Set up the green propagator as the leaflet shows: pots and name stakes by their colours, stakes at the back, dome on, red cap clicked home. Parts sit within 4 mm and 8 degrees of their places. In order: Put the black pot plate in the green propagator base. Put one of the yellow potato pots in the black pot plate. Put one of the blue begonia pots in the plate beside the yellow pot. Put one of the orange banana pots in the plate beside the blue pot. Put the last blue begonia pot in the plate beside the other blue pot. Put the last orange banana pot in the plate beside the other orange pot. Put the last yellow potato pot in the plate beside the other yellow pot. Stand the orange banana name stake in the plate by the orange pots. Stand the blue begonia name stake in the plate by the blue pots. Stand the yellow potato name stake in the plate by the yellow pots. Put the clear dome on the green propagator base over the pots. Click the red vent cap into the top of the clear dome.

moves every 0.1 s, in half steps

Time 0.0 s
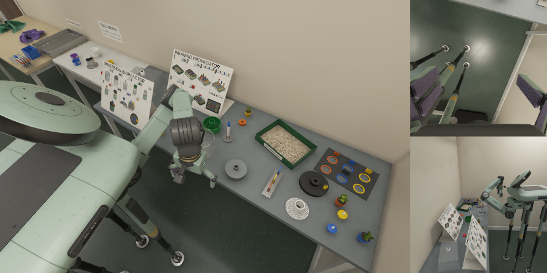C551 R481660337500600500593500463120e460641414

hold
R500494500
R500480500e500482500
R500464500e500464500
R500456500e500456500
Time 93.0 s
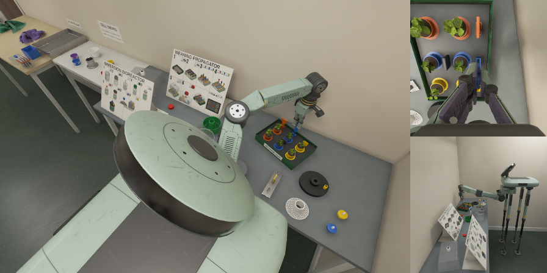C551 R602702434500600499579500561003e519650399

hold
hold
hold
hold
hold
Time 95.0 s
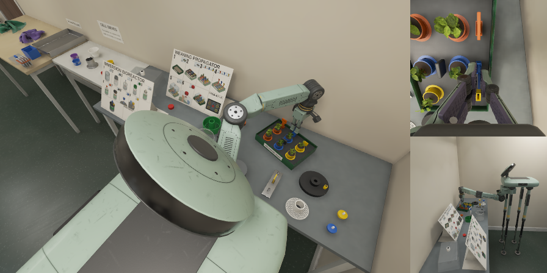C551 R602710434500600500579500561009e518654400

hold
hold
R500496500500500500504
R500488500
R500478500
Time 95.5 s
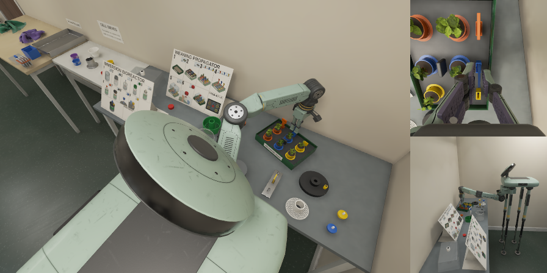C551 R602709434500600501579500561013e518653400

R500470500
R498464494500502500511
R491460482500506500500
R480464465500514500500
R471476449500524500500
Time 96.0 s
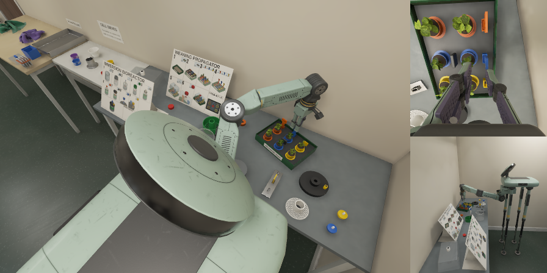C551 R599699428500600501584499555024e515648399

R466488443500532500500e449478499
R465498438498536501500
R465502438498538501500
R467504440497536500500
R467506440498536501500
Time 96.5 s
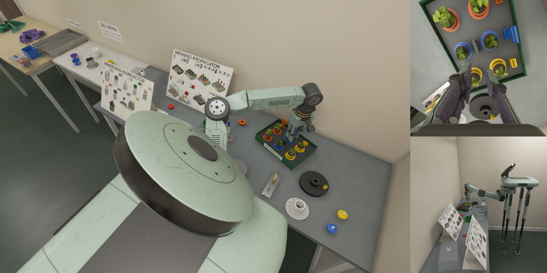C551 R590699412500600501597499525024e501645399

R468506439498536501500
R468506439498536501500
R467506440498536501500
R467506440498536501500
R465506438498536501500
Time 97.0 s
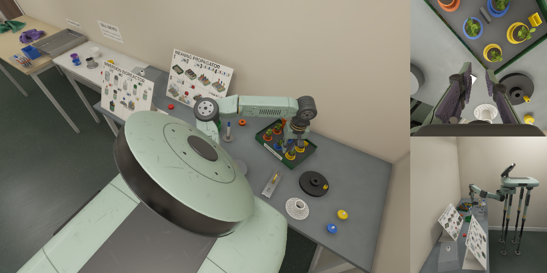C551 R581701395500600501600500491024e491645399

R467506440498536501500
R467506440498538501500
R468508442498536501500
R467508440498536501500
R467510440500534500500
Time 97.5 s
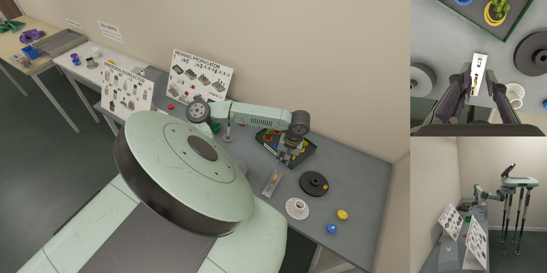C551 R572703379500600501590500457024e484647398

R467514440500534500500e482506499
R473518448498526501500
R478522459498516501500
R486520475
R494510489
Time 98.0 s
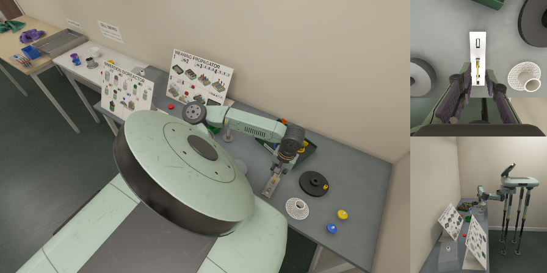C551 R566707368500600501582500443024e481649399

hold
R500500500
hold
R497508500
R497520500498496501500
R497528500
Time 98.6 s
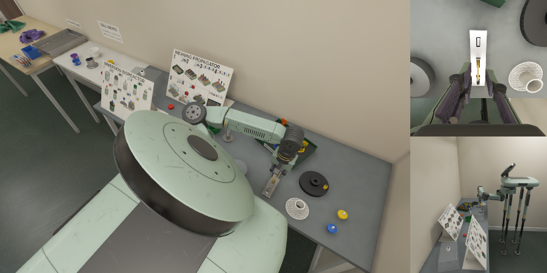C551 R565709368500600500583500444024e481650399

R497530500497498500500
R499528498
R500524500
R500518500
hold
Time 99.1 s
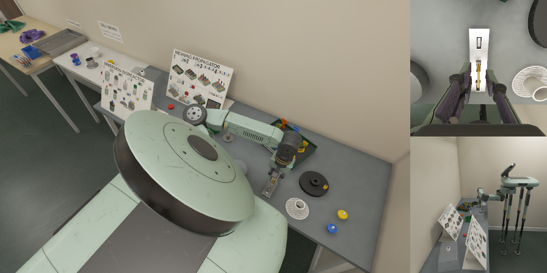C551 R565716368500600499583500445024e480654400

hold
R500500500500500500476
R500500500
hold
hold
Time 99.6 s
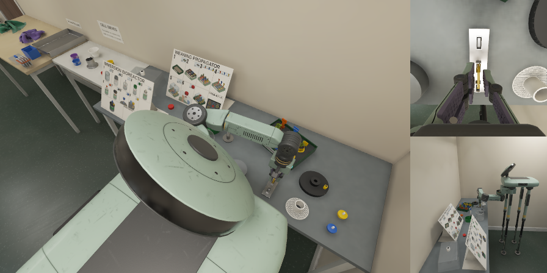C551 R565717368500600499583500445010e480654400

hold
hold
hold
hold
R500498500
R500486500
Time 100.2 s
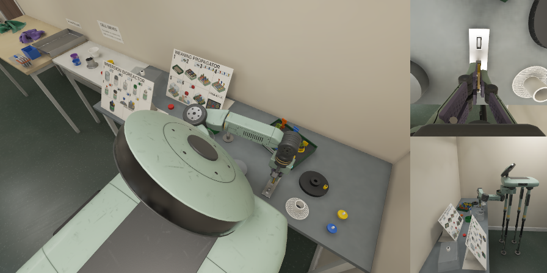C551 R565716368500600499583500445003e480654400

R500470500
R500456500
R501444502501498502500
R511428504501492502500
R522416506500486500500
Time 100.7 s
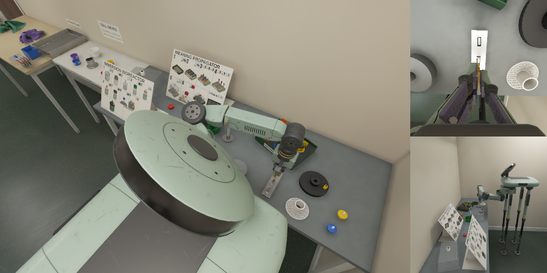C551 R566703368500600500585500447003e481648398

R541424511500476500500
R558442516500468500500e553470497
R569458520500464500500e566490504
R573472522500464500500e567490502
R575480526500464500500
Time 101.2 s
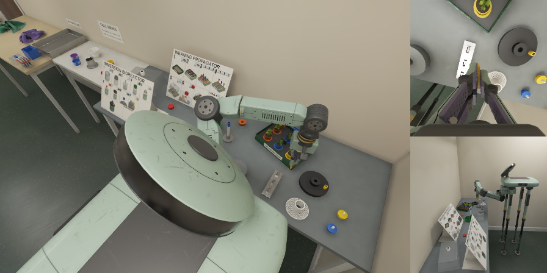C551 R581688373499600499596500473003e496641397

R575484528502464499500e564496498
R572490535502464499500e566516504
R570494545502464499500e561512501
R563496555502464499500
R553498560502464499500
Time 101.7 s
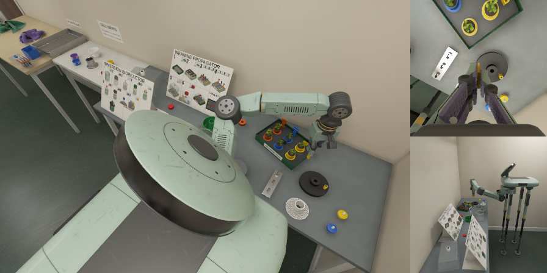C551 R600685383499600499600501507003e513641397

R545500569502464499500
R536504573503466498500
R528508579503464498500
R521512580502464499500
R520520578502464499500
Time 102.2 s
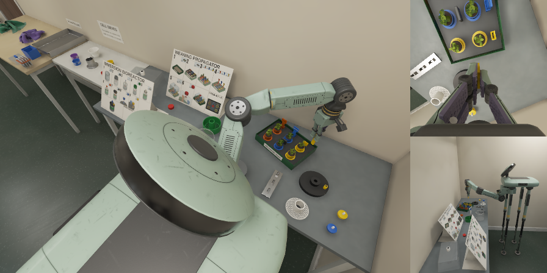C551 R610686403500600499592501540003e522643395

R518530577502466499500
R516548566502470499500
R510562553502478499500
R506562531502488499500
R503548510
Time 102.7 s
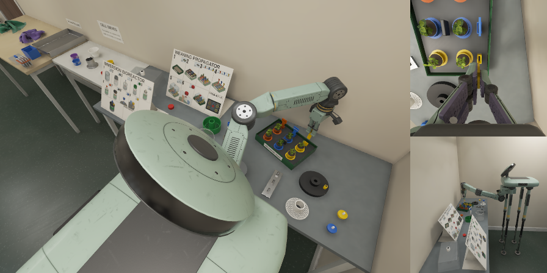C551 R613699418500600499580500560003e526650397

R500528503
R500510500500500500500
hold
hold
R499506498501498502500
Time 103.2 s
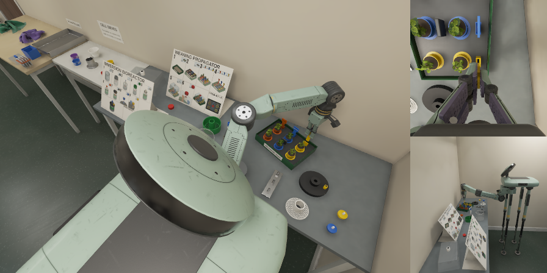C551 R613702419500600500579500561003e526651397

R499512498
R500516500
R500520500
R500522500
R500520500
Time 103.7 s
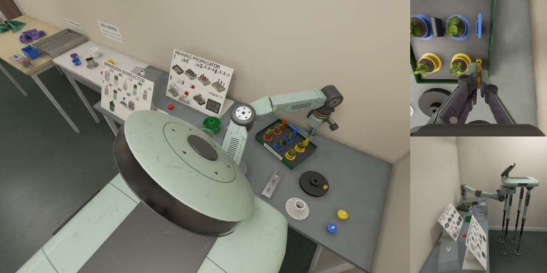C551 R613707419500600500579500561003e526653398

R500520500
R500518500
R500510500
hold
R500500500
hold
R500500500500500500510
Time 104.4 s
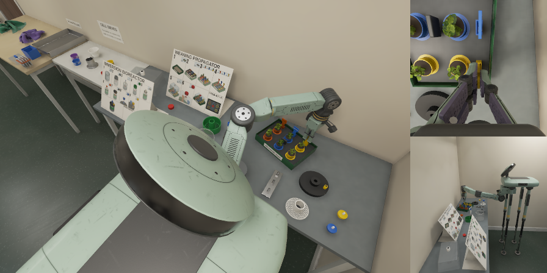C551 R613710418500600500579500561003e525655398

R500500500500500500503
hold
hold
R500498500500500500506
R500492500
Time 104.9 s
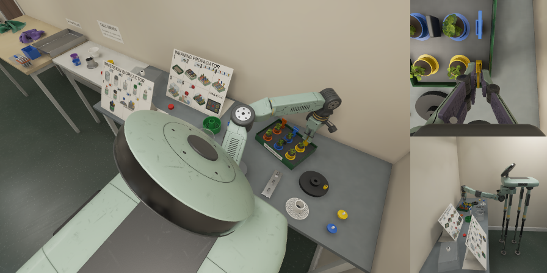C551 R613710418500600500579500561009e525655398

R500482500
R500472500
R497466500500500500534
R483460501500498500500
R461456505500496500500
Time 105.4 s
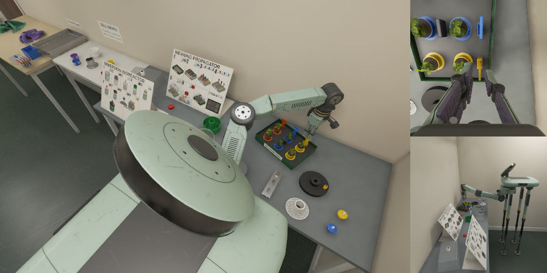C551 R612702418500600500579500562024e524651398

R430462508500488500500
R405470510500480500500
R390478511498474501500
R387486511498472501500
R390490511498472501500
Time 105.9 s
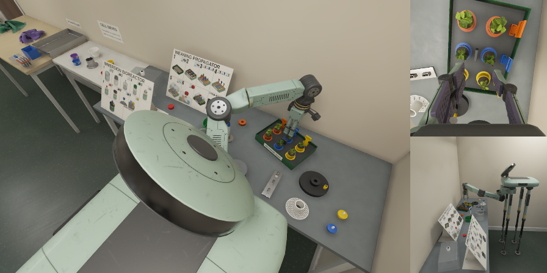C551 R587695421500600501566499575048e500645399

R390490511498472501500
R390490511498472501500
R389490512498470501500e403500479
R390490511498472501500e406514479
R386490512498472501500e405512472
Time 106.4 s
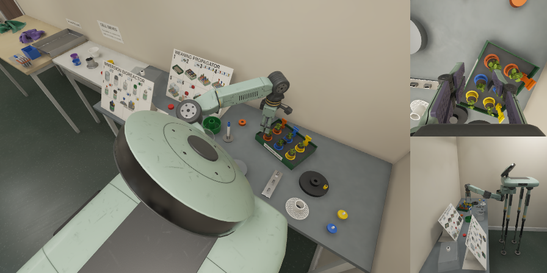C551 R557692424500600500543500590048e472644394

R390490511498472501500
R390492511498472501500
R390492511498472501500
R389490512498472501500
R393490512500474500500
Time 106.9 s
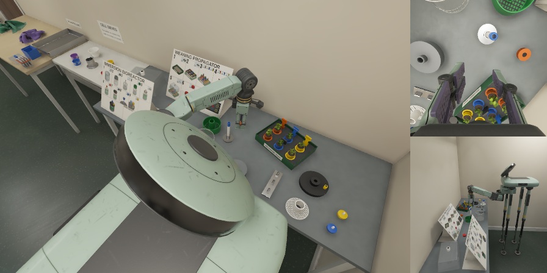C551 R527689427500600500518500598048e450644382

R397490511501478502500
R418492508500486503500
R444494505
R472498504
R491500502500500500500
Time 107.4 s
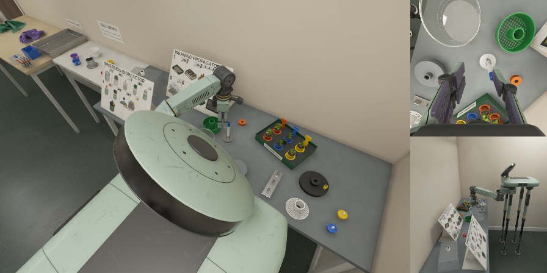C551 R508688429500600500508500600048e439645373

hold
hold
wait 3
R503502500
hold
hold
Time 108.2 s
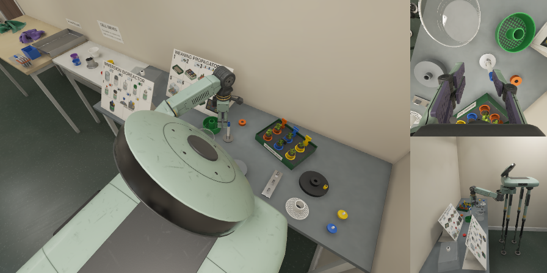C551 R508688429500600500507500600048e439645373

hold
B500501500
B500502500
B501505500
B502508500
B502510500
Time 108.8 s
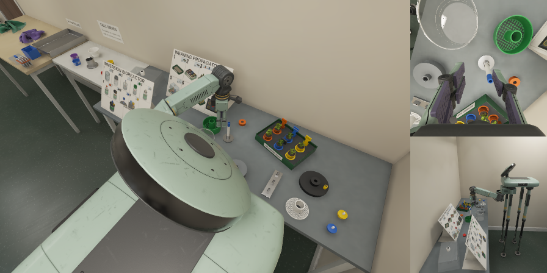C551 R506688431500600500507500600048e438645375

B502512500
B503515500
B504518500
B504520500
B504522500
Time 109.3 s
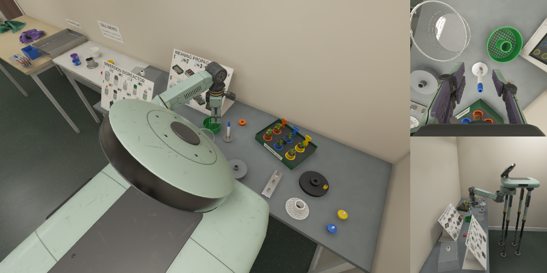C551 R500688437500600500507500600048e432645381

B505524500
B505526500
B506529500
B506531500
B506532500
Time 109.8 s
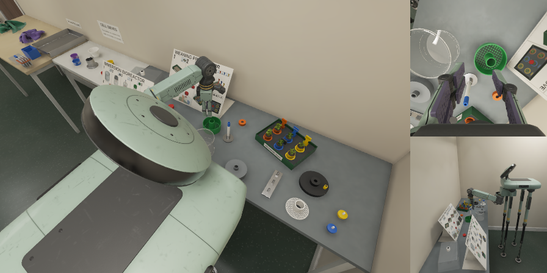C551 R489688448500600500507500600048e421645392

B507534500
B507535500
B508537500
B508539500
B508540500
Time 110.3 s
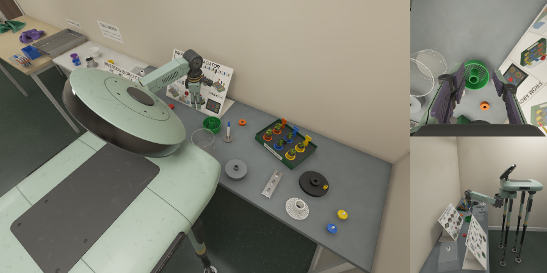C551 R474688463500600500507500600048e407645406

B508541500
B508542500
B508544500
B509544500
B509545500
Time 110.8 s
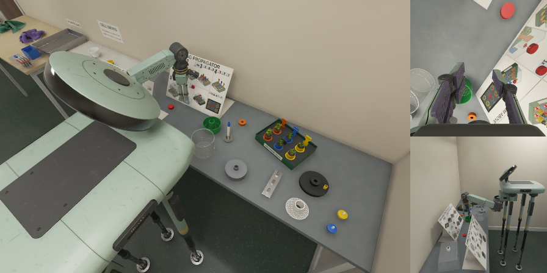C551 R457688480500600500507500600048e390645423

B509545500
B509545500
B509545500
B509546500
B509547500
